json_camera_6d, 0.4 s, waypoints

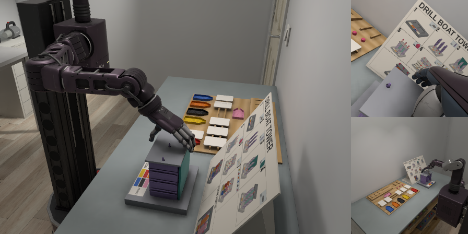R -10 72 839, 1 86 52, 97 13 -23, 81, tips 13 -20 98, 18 98 99, 3 97 101, -11 98 98, -23 95 80. Base. Camera 1419, 1 -88 -47
{"arm": {"position": [-0.010, 0.072, 0.839], "rotation": [0.259, -0.502, 0.825, 0.966, 0.127, -0.225], "gripper": 0.081, "thumb": [0.013, -0.020, 0.098], "index": [0.018, 0.098, 0.099], "middle": [0.003, 0.097, 0.101], "ring": [-0.011, 0.098, 0.098], "little": [-0.023, 0.095, 0.080]}, "base": [0.000, 0.000, 0.000]}

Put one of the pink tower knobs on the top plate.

{"arm": {"position": [-0.010, 0.054, 0.830], "rotation": [0.259, -0.502, 0.825, 0.966, 0.127, -0.226], "gripper": 0.081, "thumb": [0.013, -0.020, 0.098], "index": [0.018, 0.097, 0.099], "middle": [0.004, 0.098, 0.101], "ring": [-0.010, 0.098, 0.098], "little": [-0.023, 0.096, 0.080]}, "base": [0.000, 0.000, 0.000]}
